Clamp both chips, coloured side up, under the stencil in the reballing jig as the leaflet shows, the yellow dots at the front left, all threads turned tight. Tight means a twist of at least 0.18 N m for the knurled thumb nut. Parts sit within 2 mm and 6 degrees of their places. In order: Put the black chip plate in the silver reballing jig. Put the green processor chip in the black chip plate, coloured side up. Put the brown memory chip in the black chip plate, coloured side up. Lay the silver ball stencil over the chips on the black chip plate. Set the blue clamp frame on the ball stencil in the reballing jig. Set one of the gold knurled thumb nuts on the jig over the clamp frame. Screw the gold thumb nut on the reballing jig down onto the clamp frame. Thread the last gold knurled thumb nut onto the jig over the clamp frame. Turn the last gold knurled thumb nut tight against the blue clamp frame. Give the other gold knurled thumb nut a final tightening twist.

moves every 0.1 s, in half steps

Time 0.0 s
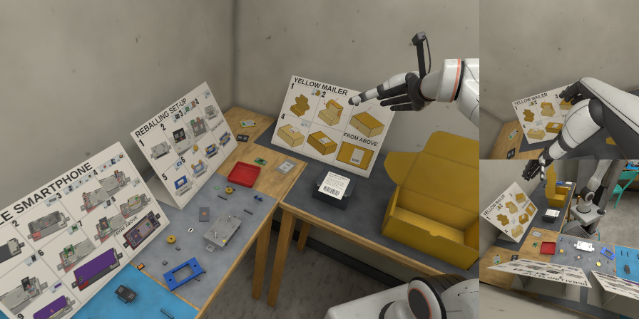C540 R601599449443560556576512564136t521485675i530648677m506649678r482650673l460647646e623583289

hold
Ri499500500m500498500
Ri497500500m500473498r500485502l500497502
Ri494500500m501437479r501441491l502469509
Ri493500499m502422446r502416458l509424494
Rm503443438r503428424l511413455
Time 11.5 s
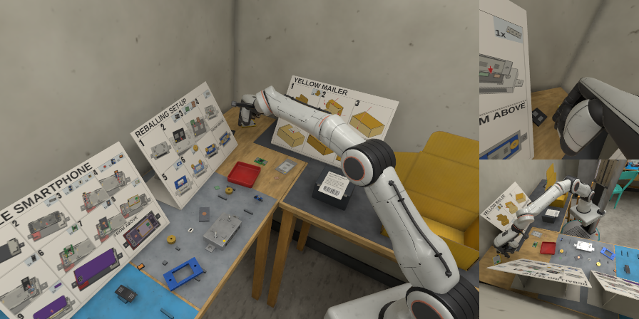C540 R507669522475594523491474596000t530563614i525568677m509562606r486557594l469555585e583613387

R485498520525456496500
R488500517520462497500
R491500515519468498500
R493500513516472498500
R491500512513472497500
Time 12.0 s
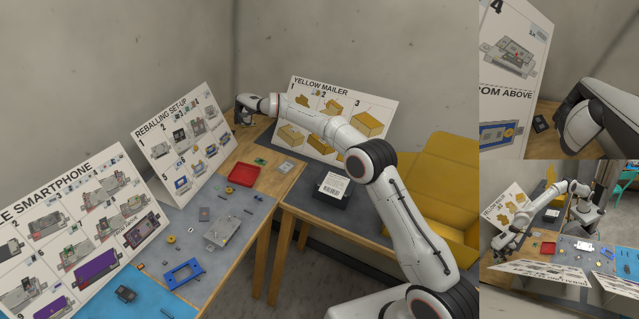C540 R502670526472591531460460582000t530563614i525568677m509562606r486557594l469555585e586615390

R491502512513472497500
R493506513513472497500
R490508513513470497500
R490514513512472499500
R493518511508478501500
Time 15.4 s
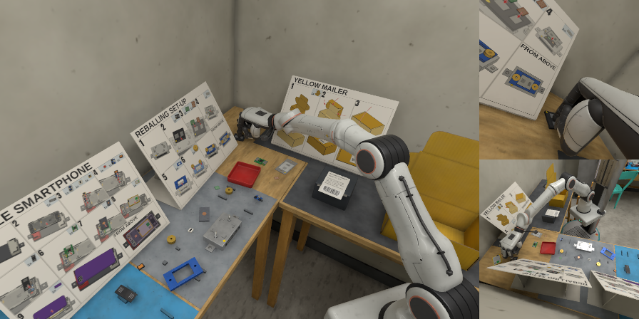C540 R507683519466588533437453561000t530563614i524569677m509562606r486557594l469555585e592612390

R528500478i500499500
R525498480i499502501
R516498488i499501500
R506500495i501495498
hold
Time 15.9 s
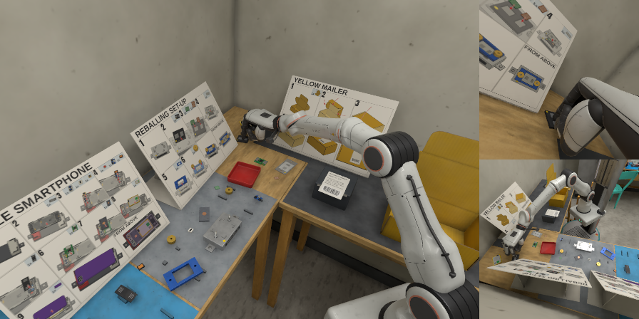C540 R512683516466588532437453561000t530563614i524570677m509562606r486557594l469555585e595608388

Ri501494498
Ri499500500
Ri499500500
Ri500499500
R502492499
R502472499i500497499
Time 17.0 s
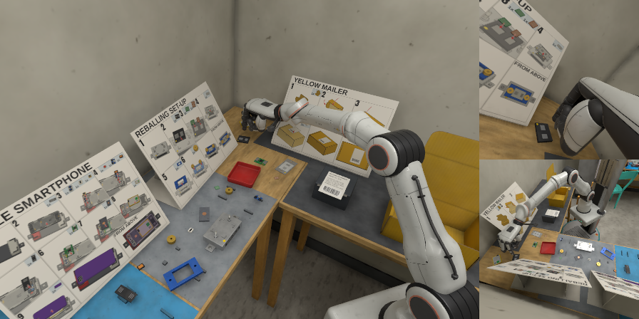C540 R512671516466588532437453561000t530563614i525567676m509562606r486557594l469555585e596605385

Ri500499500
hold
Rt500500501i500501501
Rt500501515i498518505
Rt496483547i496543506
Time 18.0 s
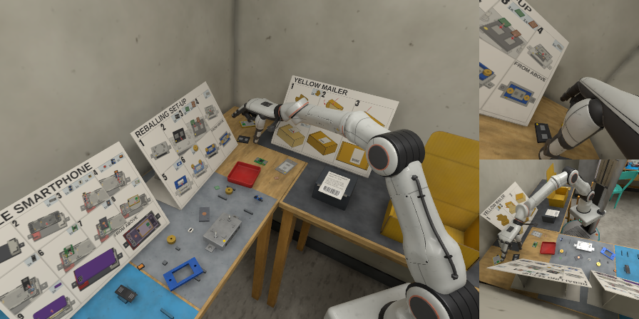C540 R512671516466588532437453561092t522490677i522644678m509562606r486557594l469556585e596605385

hold
hold
R498496507498504501500t500507501i500496501
R494494515494510502500t500513501i500490501
R489494521491514502500t500516501i500490501
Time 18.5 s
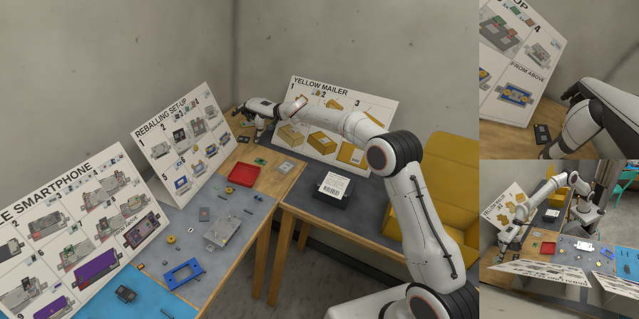C540 R511671517466589531439454565090t522491676i522643678m509562606r486557594l469556585e595606386

R487494526490516503500t500513500i500489500
R485496527490518503500t500512500i500488500
R485496527490518503500t500513500i500487500
R487494523490520503500t500514500i500487500
R490496520490522503500t500512500i500487500
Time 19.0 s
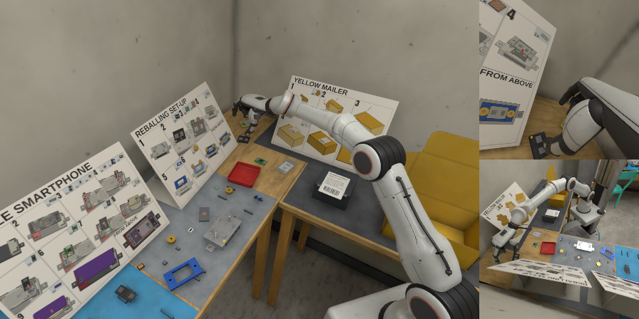C540 R507670524469591526452461578059t522513677i522623678m509562606r486557594l469556585e590614391

R489496519488522504500t500509496i500487495
R491498517487524506500t500508491i500488488
R493500513485530504500t500509484i501488481
R498502507481536502500t500507486i500496491
R505506493476546501500i501496491
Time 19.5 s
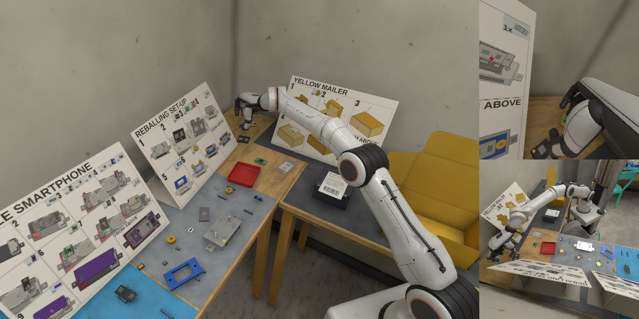C540 R505671528471594520475473593033t522529662i523603661m509562606r486557594l469556585e584623394

R514512479473554501500t501507493i501495495
R523520459473556498500t501502495i501498495
R532528444473554498500t501501497
R531534445480540498500i500502500
R522538460486524496500t501499499
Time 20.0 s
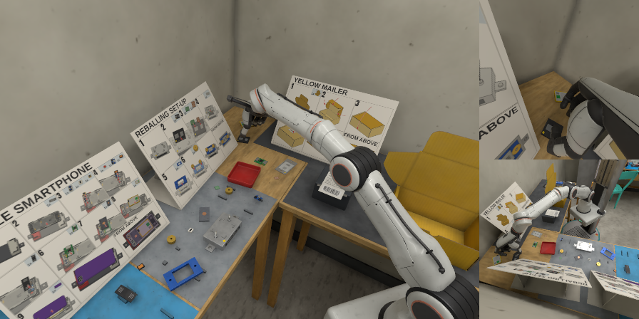C540 R511678518476596510522495598029t523532655i523601656m509562606r486557594l469556585e579622391

R511528476t500500499
hold
R505498496499500498500
hold
hold
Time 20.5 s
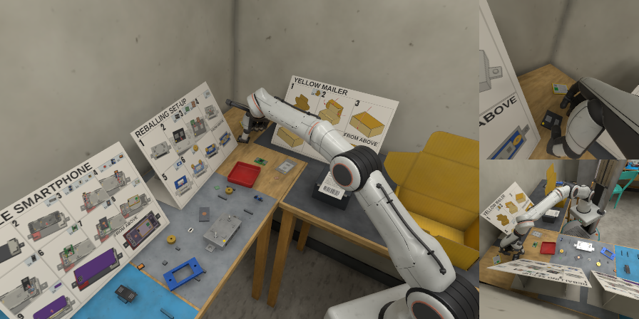C540 R512681516478597508526498596029t523532654i523601656m509562606r486557594l469556585e578621390

R502498496
hold
hold
hold
R497520500500498500500
R490540500
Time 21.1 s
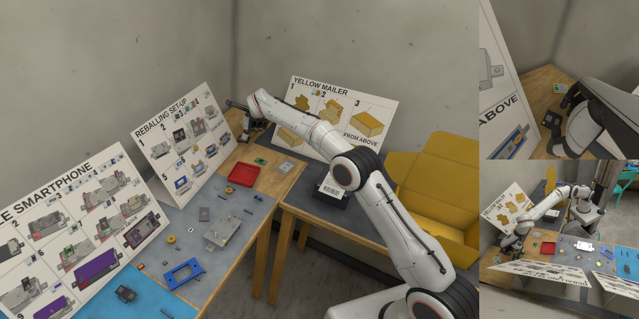C540 R512683516478597508526498597029t523532654i523601656m509562606r486557594l469556585e578621390

R492544499
R499528498
R503510498
hold
hold
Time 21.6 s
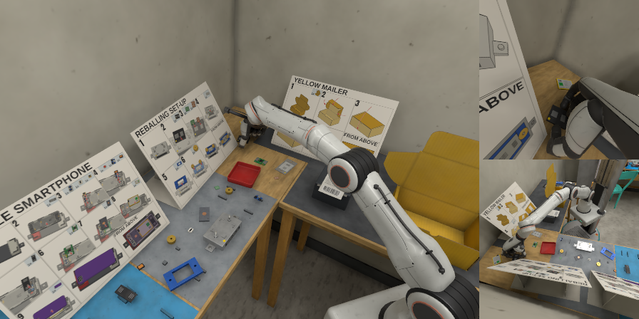C540 R510689516478597508525498597028t524532654i523601656m509562606r486557594l469556585e577623390

R502502499
R502498499t500500501
hold
Rt500500501
hold
R503498500t500499501
hold
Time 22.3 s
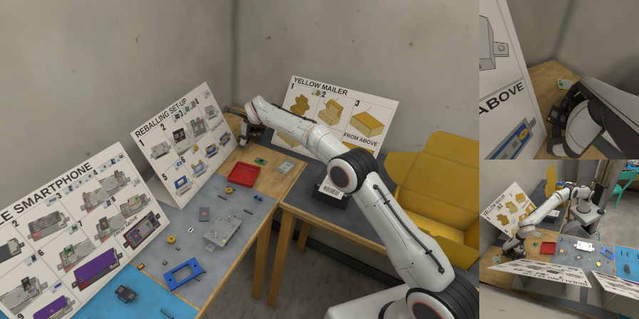C540 R510689516478597508525498597029t523532654i523602656m509562606r486557594l469556585e577623391

hold
Rt500505501i500497500
Rt501507500i501495500
Rt501507500
Ri501495500
R503498498t500500499i500499499m500500499l501500499
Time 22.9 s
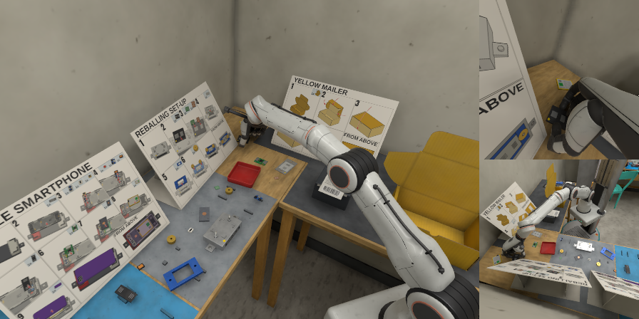C540 R510689516478597508525498597022t524537655i524597657m509562606r486557594l469556585e577623391

Rt500502499i500497499m500500496r500501497l501500497
Rm500499495r500500496l501500496
R502498499t500504499i500496499m500500495r500500496
Rm500500496r500501496l500501497
Rm500500496l500501497
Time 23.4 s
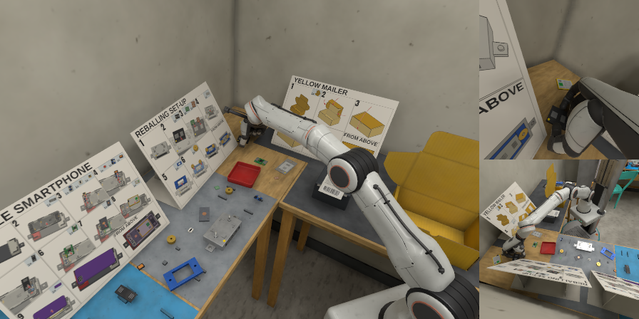C540 R510689516478597508525498597022t524536655i524597656m509562599r486557588l470556580e577623390

Rm500500497r500501497
Rr500501498
hold
R502496499t501505499i501495499m500500498r499501498l500501498
R502494499t501506499m500501497r499501497l500501497
R503488498
R503472495t500508498i501493498m500501497r500501497l501501497
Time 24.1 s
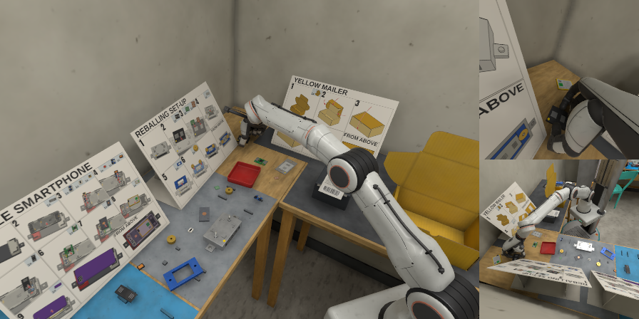C540 R510688516478597508525498597022t524537655i524597657m509563594r486559584l469558576e577623390

R503454490503498498500t500506498i501494498m500501496r500501497l501501497
R501442472509498493500t500505498i501495498
R496438447517498486500t500503499i500496499r500501499
R480436419525494477500t500504499m500499500
R465440400529488469500t500505498i500495498
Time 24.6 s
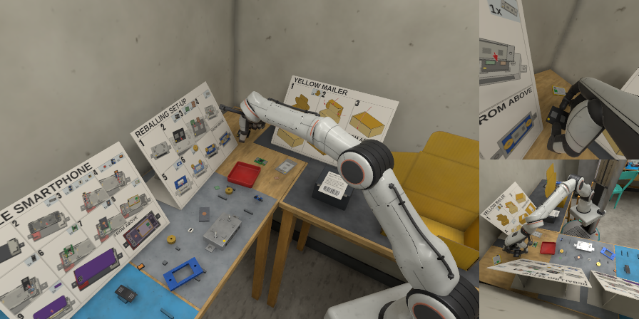C540 R509674506487597519522484596022t524537655i524597657m509564591r486560581l469559573e578608379

R458450388530478466500i501494498m500500499r500501499
R463460389526468469500t500506498l500500499
R470468381517454474500t500507497i501493497
R479474376504444476500t500508497i501492497r499501499
R488480377494438479500m500500499
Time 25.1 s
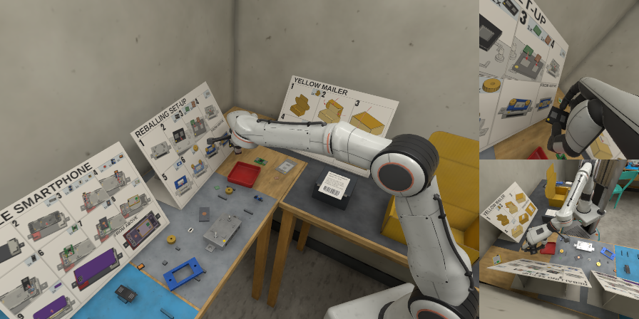C540 R501664479501592538488462592022t524537655i524597657m509564590r486561580l469559573e585589355

R492486377488436484500
R493490375487438487500r500500499
R493492375490444490500
R492494377489454493500
R492498377489460496500
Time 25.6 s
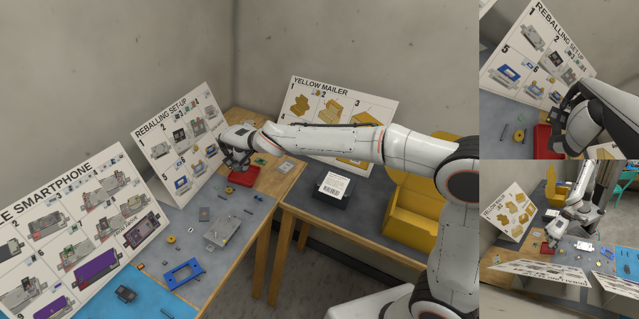C540 R498661443495595531434473570022t524537655i524597657m509564589r486561579l469559572e603579339

R490504381484468500500
R489510386477474503500
R487516390468480505500
R486520392461484505500
R485526394457486506500
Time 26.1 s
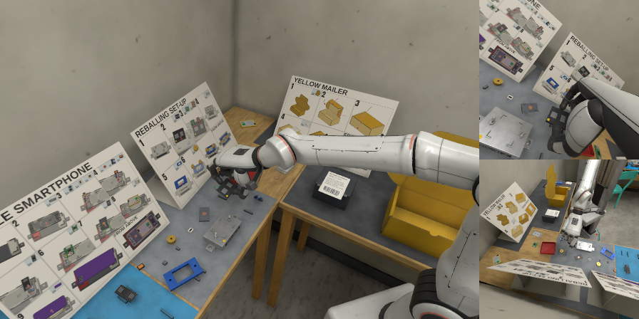C540 R494665411488599509420485558022t524537655i524597657m509564589r486561579l469559572e611577331

R486528404457488506500
R490532426464488506500
R494528454474490503500
R498518478484494502500
R499504493
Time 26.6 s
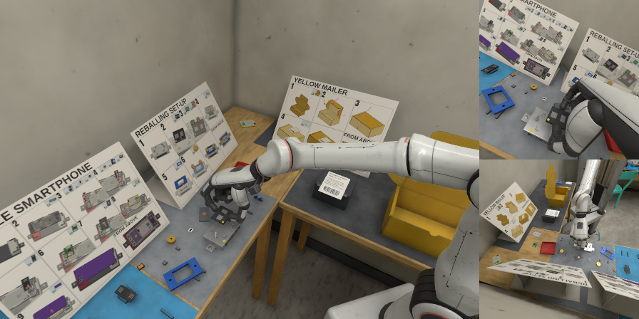C540 R491672393486597483415497553022t524537655i524597657m509564589r486561579l469559572e609577333

Rt500506498i501493497
Rt500504499i501495498
Rt500503499i501496498m500500501r500500501l501500501
Rm500500502
R501498502m500500503r500499502l501500502
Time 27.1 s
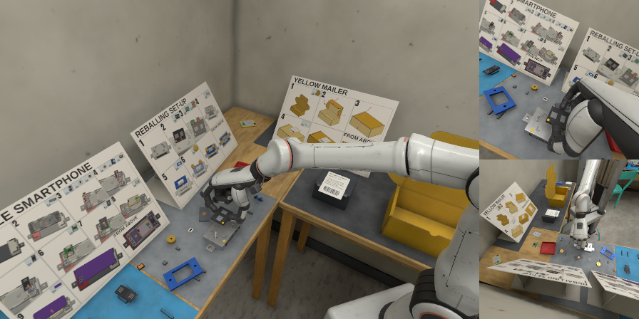C540 R491672393485597481415497553023t524536655i524597656m509564590r486561580l469559573e609577333

hold
hold
R503500500
hold
hold
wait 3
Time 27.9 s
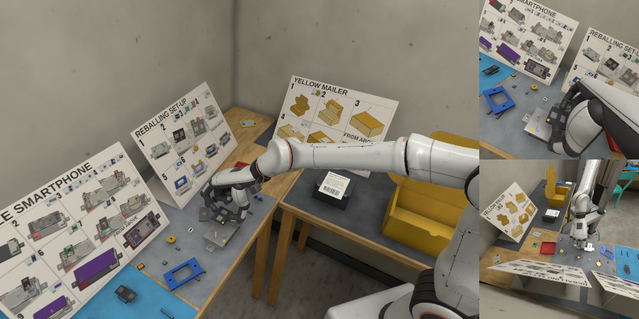C540 R491672393485597481415497553023t524536655i524597656m509564592r486560582l469559574e609577333

R504514492492498506500
R508530484485498510500
R508540484485498510500t500504499m500499501l501499501
R506534488491500507500t500505499i500495499m500500499l501500500
R505526493495500504500t500506498r500501499l500500499
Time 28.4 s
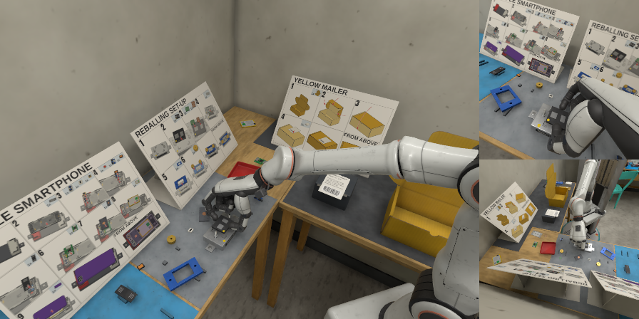C540 R492680390480594472415497552022t524536655i524597656m509563592r486560582l469558574e607578335

R505518496497500502500t501507498i501494498m500501498r500501498l500501498
R503510498t501504499i501496499m500500498
Rm500499500l501500500
R502500499t500504499r500500501
Rm500500502l501499501
Rt500503499i500497499m500500501l500500501
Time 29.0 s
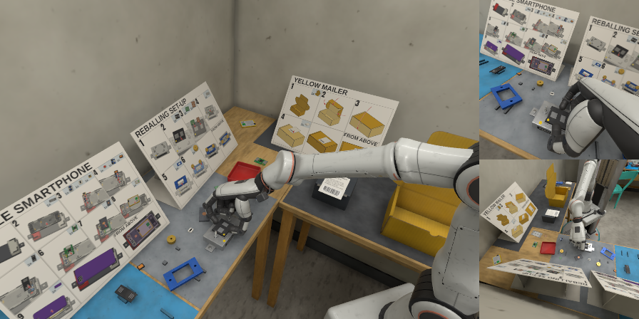C540 R492682389479593471415497552022t524536655i524597657m509563592r486561581l469558574e606578336

Rt500501500i500499500m500500499r500500499l500501500
Rt500499500i500501500m500500499l500501499
Rt500498500i500502500l500500499
Rt500497500i500503500
Rt500497500i500503500
hold
Rt500497500
R503498500t499498500
hold
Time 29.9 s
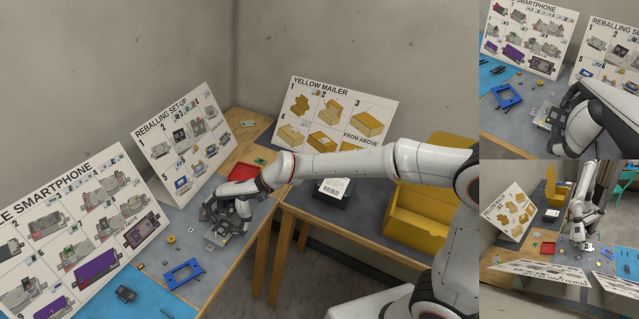C540 R492682389479593471415497552028t524532655i524600657m509563590r486560580l468559573e606578336

Rt499499501
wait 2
R501470502502502499500t501508500i500494500m499499515r500497514l502497512
R500446503503504498500t501513500i501489500
R495448507512508499500i501488500
R490468513520514497500t500501499i500499499m500500503r500500502l500500502
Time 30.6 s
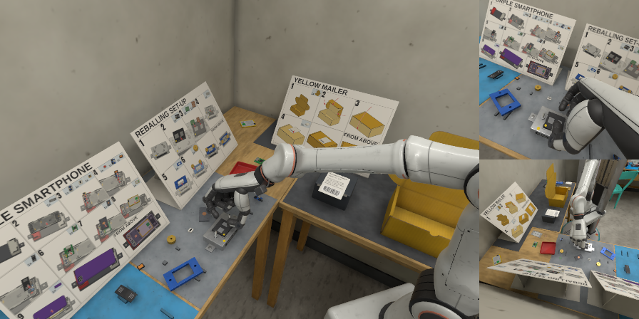C540 R491674391479595475417496555012t524543655i525591657m508562605r486557594l470556584e610577333

R490480516523518494500t500495500i500499500m500500501r499500500l500500501
R490484513523518497500t500498500i500498500
R491488512520514500500t500502500
R493492511517512499500t500506500
R495494509517512499500t500504499i500497499m500500499r500500499l500500499
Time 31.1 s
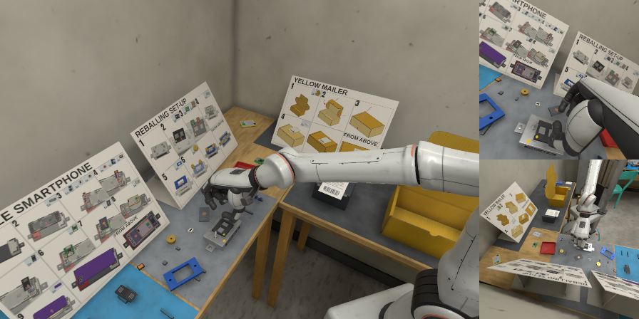C540 R488671395479598496425487565011t524543655i525589657m509562605r485557594l470556585e612577330

R493494508516512500500t500501500i500499500m500501500r501500500
R495494509513512500500t500499499i500498499m500501500
R496496511513512500500t500502499i500496499m500500498r500500498l501500498
R493494511516514500500t500499500i500499500m500500501r500500501l501500500
R493494511516514500500t500503499i500497499m500500499r500500499l501500499
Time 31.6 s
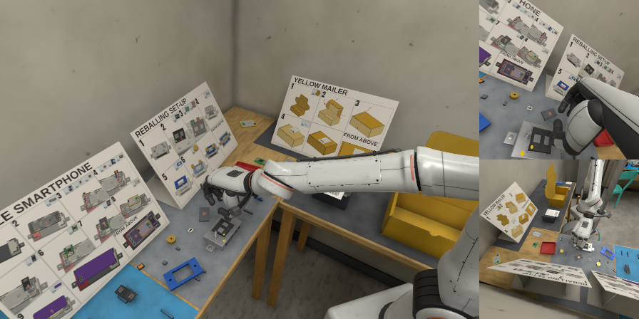C540 R486670399480597511433478571007t524545654i525586656m509562603r486557592l470556583e611577329

R493494513517516502500t500501501i500502501m500500502r500500501l500500502
R491496517518520504500t500501501l500500501
R487494526522528508500
R482492532524534511500
R478492543521546517500
